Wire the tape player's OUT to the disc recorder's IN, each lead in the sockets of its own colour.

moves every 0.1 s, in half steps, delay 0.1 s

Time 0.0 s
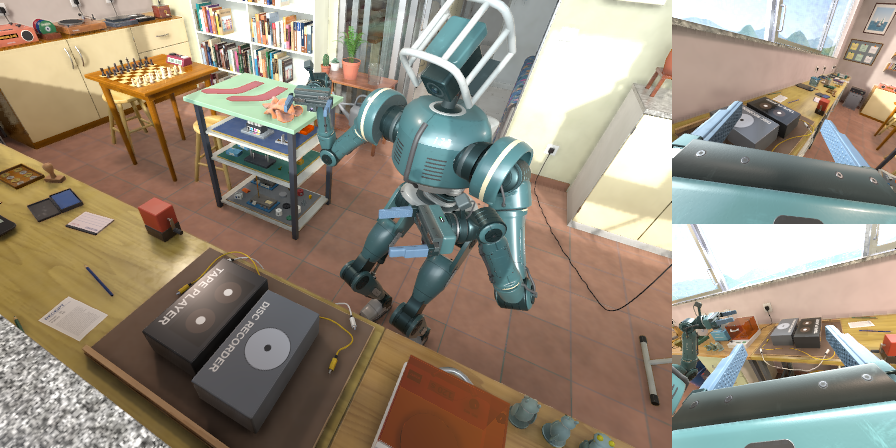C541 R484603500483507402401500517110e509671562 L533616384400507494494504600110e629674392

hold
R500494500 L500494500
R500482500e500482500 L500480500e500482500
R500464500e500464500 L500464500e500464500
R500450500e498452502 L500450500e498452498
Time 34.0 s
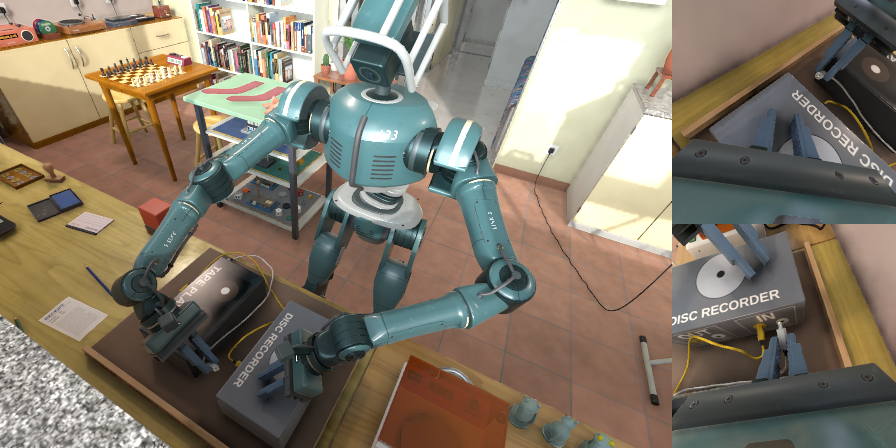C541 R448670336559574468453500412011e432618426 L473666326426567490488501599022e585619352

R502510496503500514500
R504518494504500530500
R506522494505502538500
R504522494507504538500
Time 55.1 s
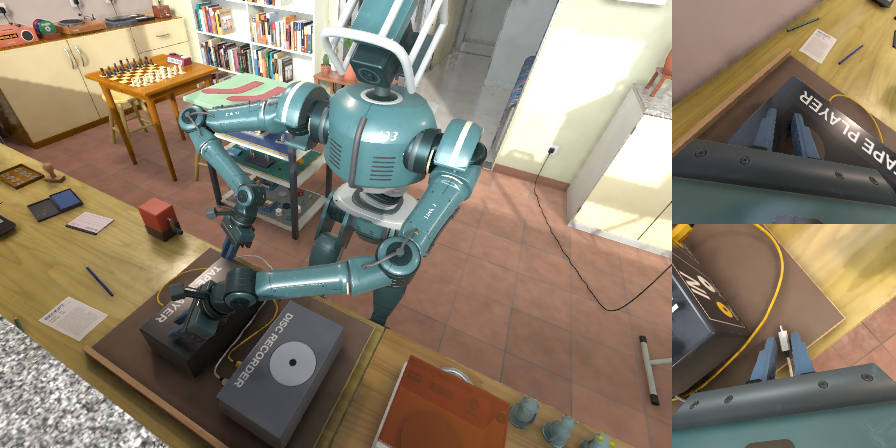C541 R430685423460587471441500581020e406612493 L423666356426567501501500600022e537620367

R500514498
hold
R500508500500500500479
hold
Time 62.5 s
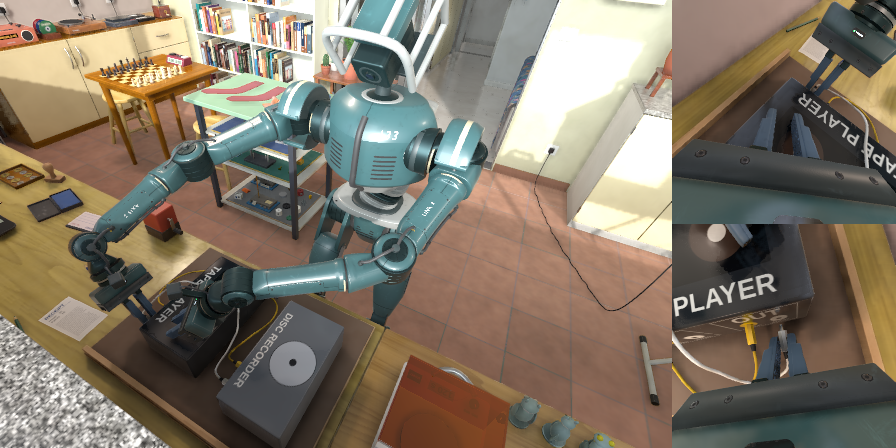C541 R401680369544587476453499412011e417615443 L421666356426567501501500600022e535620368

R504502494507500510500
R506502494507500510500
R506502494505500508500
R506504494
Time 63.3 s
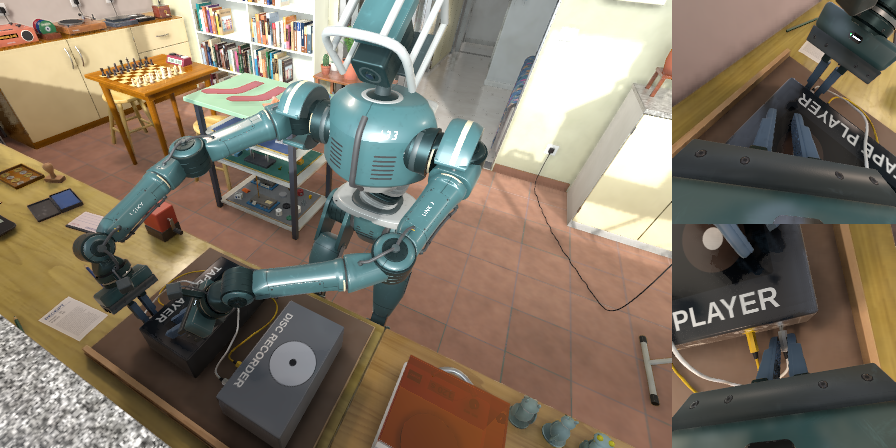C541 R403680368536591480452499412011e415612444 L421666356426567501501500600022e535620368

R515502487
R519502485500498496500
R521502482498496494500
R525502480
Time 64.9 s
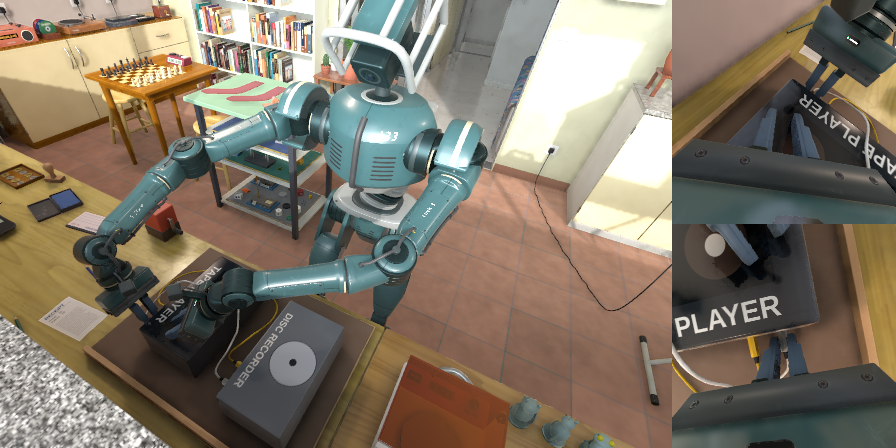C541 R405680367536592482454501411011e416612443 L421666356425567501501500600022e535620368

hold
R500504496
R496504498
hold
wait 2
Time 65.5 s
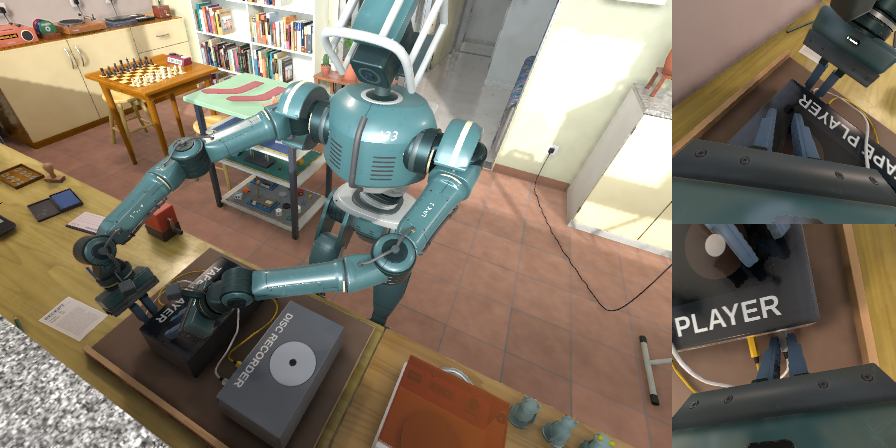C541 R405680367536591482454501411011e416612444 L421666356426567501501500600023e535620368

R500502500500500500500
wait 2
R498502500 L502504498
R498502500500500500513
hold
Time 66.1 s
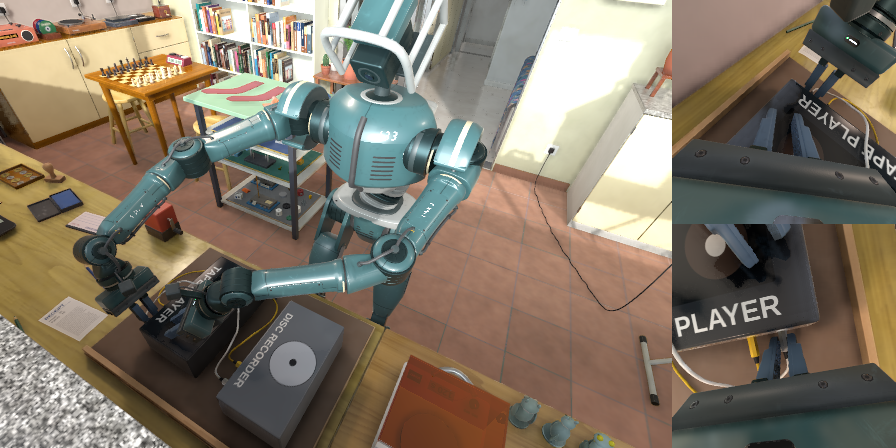C541 R405680367536591482454500411011e415612444 L421666356426567501501500600023e535620368

hold
hold
R496494500 L502498500
R488478505 L500480502
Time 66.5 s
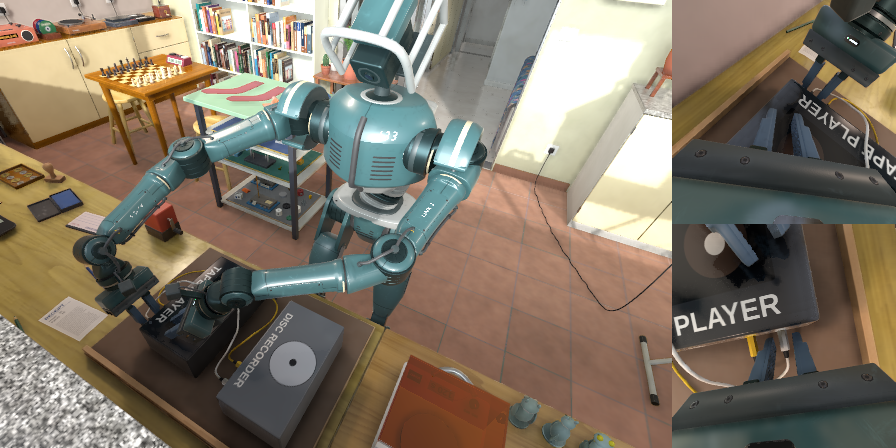C541 R404680367536591482454500411024e415612444 L421666356426567501501500600023e535620368

R483456507500502500500 L498454502500500500506
R486432507 L500432502
R490414507500500500506 L517426507500500500511
R497404512 L549440514
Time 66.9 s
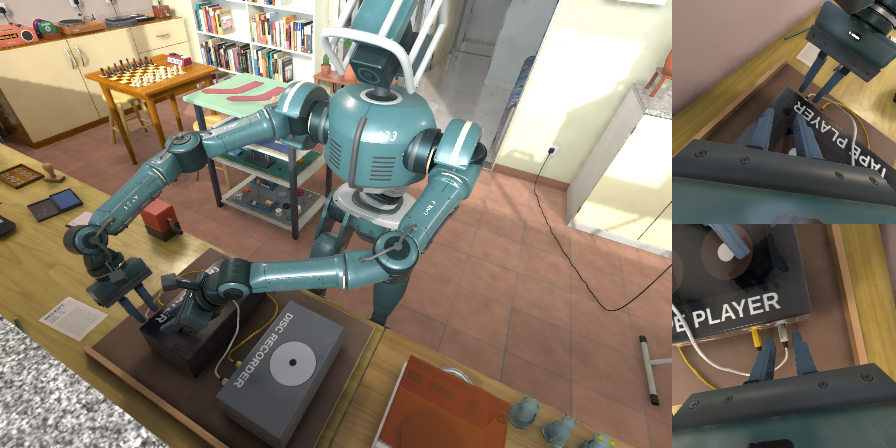C541 R402671368536591481453500412024e413608446 L421658356426567501501500600028e536616366

R500406530500500500517 L578456522500500500511
R503422560 L594470527
R501444586500500500515 L599474531502500500510
R499460598 L599478531
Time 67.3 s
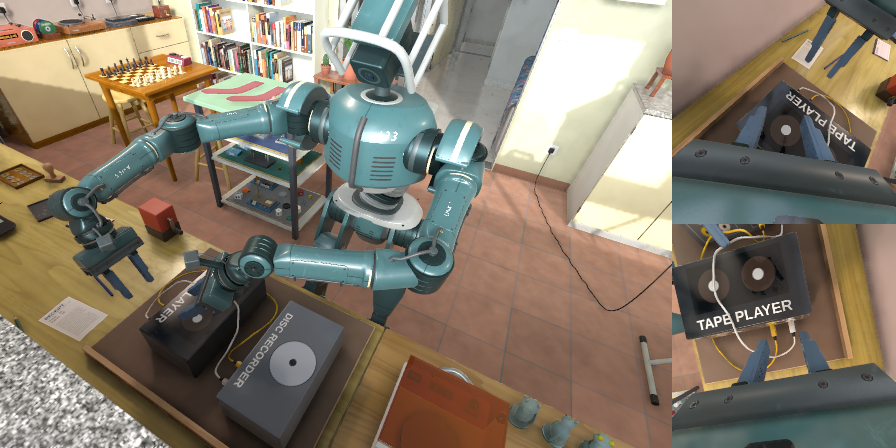C541 R401653375536591481453500412042e408599456 L435647360426567500501500600048e550611356

R502466602500498498514 L599476531502500500509
R501470598 L592478529
R501474590502500500507 L582480526500502500504
R501482570 L564486519
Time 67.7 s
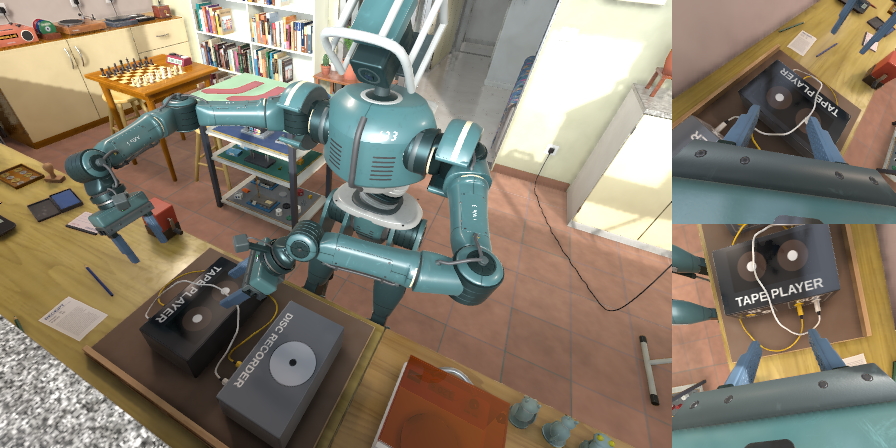C541 R401645395536591481454500411065e404597478 L454642366426567501500499600066e569610351

R501488544 L543492513
R500494520 L521498506
hold
hold
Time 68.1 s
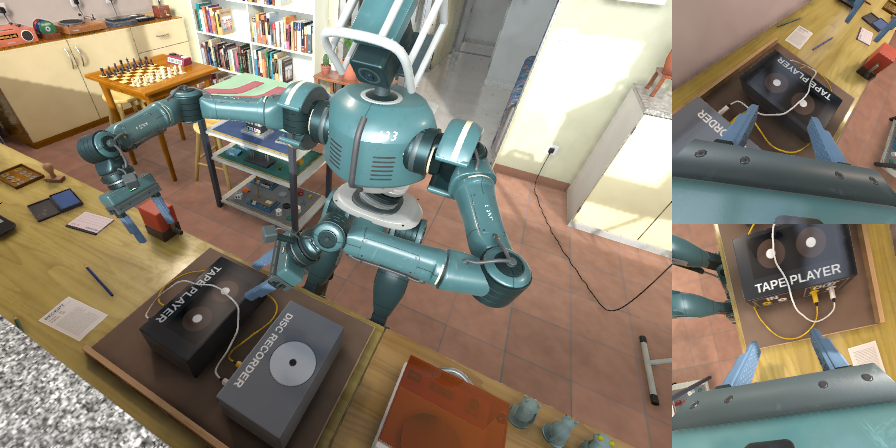C541 R402642406536592481453500412070e404596488 L464640369426567501501500600070e578609350

hold
hold
R502500502
hold
R502498502
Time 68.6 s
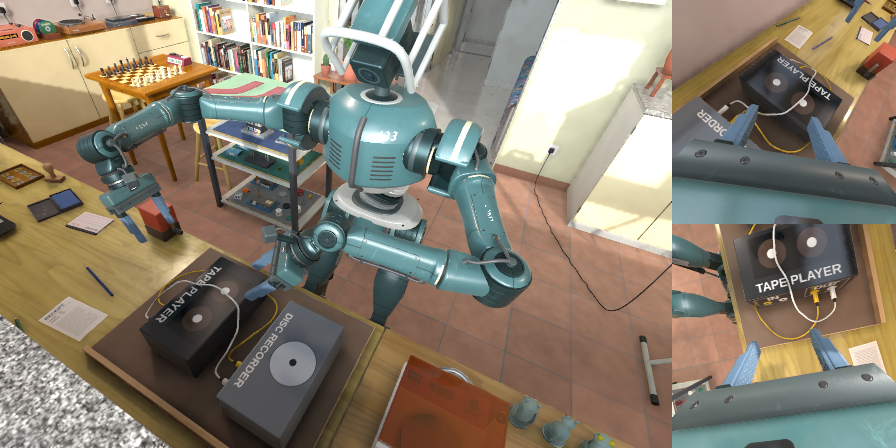C541 R402642406536592482453501412070e404596488 L464640369426567501501500600070e577609350

hold
hold
hold
hold
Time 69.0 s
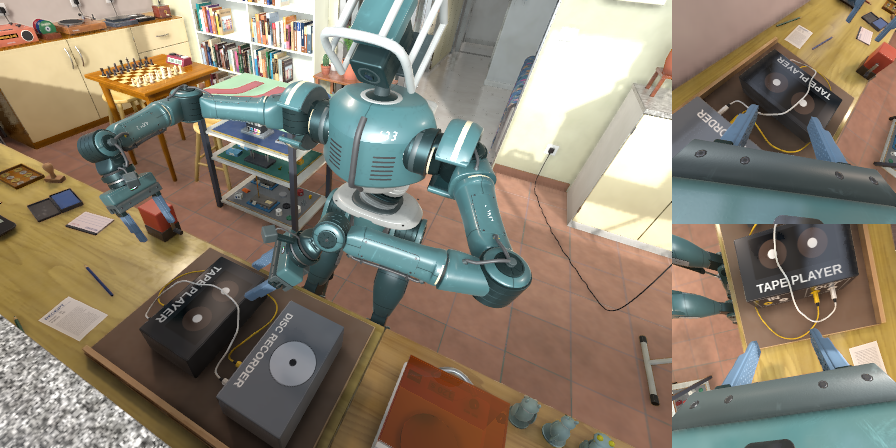C541 R402642406536592482453501412070e404596489 L464640369426567501501500600070e577609350

hold
hold
hold
hold
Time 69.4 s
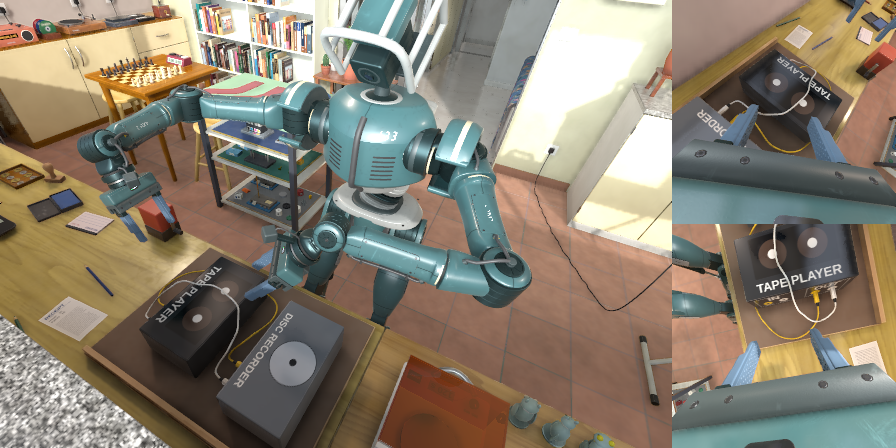C541 R402642406536592482453501412070e404596489 L464640369426567501501500600070e577609350

hold
hold
hold
hold
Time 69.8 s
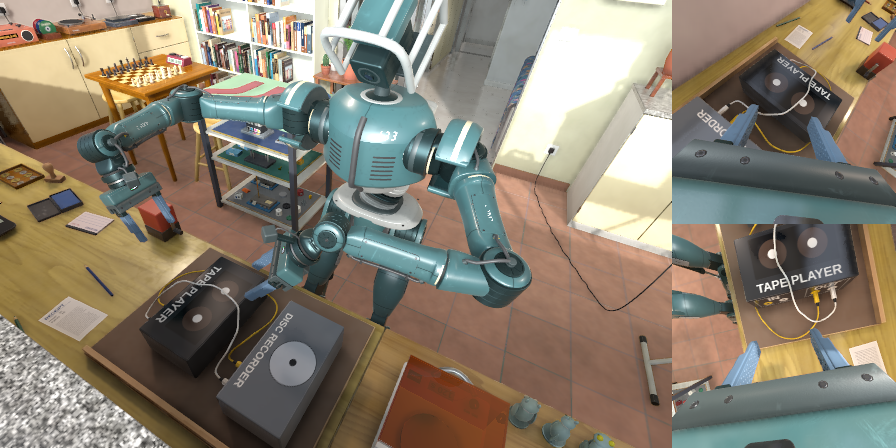C541 R402642406536592482453501412070e404596489 L464640369426567501501500600070e577609350

done
